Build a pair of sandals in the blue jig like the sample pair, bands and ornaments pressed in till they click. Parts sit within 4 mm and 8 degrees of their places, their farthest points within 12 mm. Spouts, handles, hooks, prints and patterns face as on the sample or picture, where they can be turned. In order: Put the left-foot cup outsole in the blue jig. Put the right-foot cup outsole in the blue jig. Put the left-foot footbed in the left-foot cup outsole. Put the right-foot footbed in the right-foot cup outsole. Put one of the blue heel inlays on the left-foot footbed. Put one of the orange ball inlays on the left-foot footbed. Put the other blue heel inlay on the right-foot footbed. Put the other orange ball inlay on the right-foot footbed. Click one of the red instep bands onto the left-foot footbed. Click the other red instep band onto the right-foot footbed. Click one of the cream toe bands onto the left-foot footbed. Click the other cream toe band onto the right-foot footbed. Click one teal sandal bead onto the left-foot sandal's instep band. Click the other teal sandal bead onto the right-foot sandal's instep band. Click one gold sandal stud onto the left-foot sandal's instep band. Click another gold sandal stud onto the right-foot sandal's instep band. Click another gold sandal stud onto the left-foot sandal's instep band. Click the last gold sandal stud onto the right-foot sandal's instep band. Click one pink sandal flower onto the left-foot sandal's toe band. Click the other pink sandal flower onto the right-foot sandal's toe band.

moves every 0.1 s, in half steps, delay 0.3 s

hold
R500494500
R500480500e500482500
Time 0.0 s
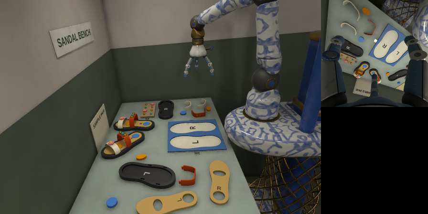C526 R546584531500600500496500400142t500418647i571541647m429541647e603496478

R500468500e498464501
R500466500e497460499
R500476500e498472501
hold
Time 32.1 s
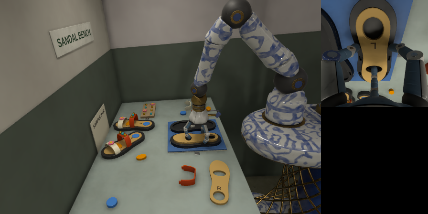C526 R536645467499600499446499416078t500452646i541523646m459523646e566509448

R500474500t500503500i497499500m503499500
R500478500t500508500i493496500m507496500
R500492500t500512500i490494500m510494500
R500500502t500512500i490494500m510494500
Rt500512500i490494500m510494500
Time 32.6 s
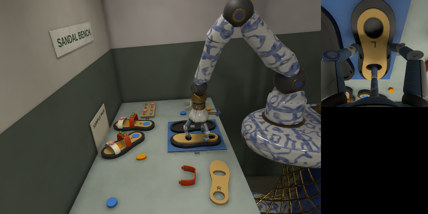C526 R536642467498600499446499416078t500453646i541523646m459523646e568508447

R500500502t500503499i496498499m504498499
Rt500510497i486492496m514493496
R498500502t500503500i497498500m503499500
R498500502500500498500t500505499i494496498m506497498
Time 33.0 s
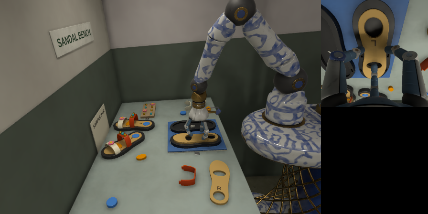C526 R536641467499600499446499416054t500465647i531518647m469517646e569507447

R500500502t500513496i485491494m515491494
Rt500501500i498499500m501499500
Rt500495502i506504503m494503503
R500502502
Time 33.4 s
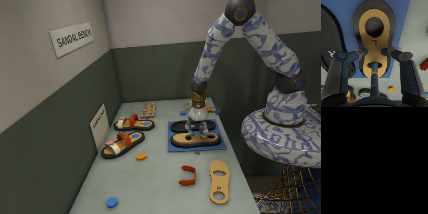C526 R536642468499600499446499416036t500473645i522512645m478513645e568507447

R500514502
R500526500
R500532500
R500532500
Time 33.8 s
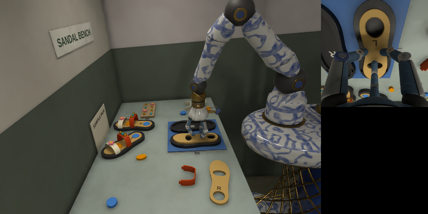C526 R536642468499600499446499416032t500474645i520511645m480512645e568508447

R500526500t500499501i501501501m499501501
Rt500502500i495497499m504497499
Rt500510497i486492495m514491495
Rt500518493i476486488m524486488
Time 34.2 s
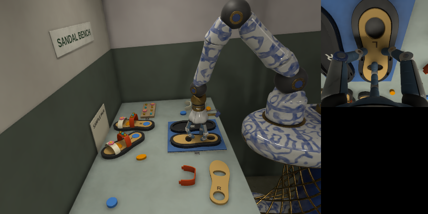C526 R536646468499600499446499416038t500473645i523514645m477514645e565510449

Rt500519492i478487487m522487487
R497520496t500490506i513507506m487507506
R500514498t500478511
R500514498t500474513i518512510m481512510
